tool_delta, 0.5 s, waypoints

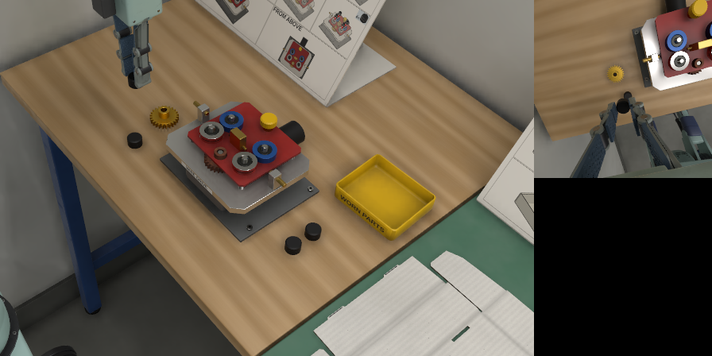R -164 785 906, 1 100 1, 65 0 -76, 24. Base. Camera 939, 4 75 66, 100 -6 0

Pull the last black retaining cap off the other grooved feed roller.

R478445602501499500490 B500500500
